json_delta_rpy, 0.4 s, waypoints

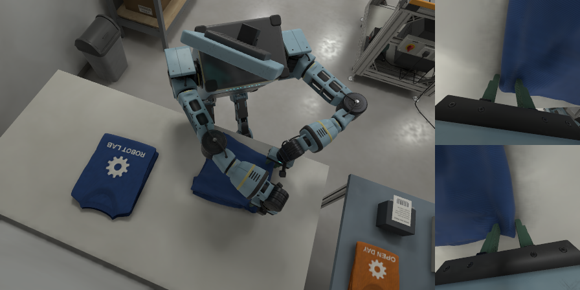R 626 -44 29, -11 -17 -98, 61 77 -20, 33. L 450 91 27, -13 -15 -98, -60 -78 20, 33. Base. Camera 799 -307 1159, -40 14 -91, 24 97 4

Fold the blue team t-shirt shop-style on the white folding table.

{"right": {"position": {"x": 1.0, "y": 1.2, "z": 31.5}, "rotation": {"roll": 2.8, "pitch": -1.9, "yaw": 0.0}, "grip": 0.31}, "left": {"position": {"x": 0.7, "y": 0.9, "z": 31.1}, "rotation": {"roll": 2.5, "pitch": -1.9, "yaw": -0.1}}, "base": {"forward": -0.1, "left": 0.1, "turn_left": 0.0}}
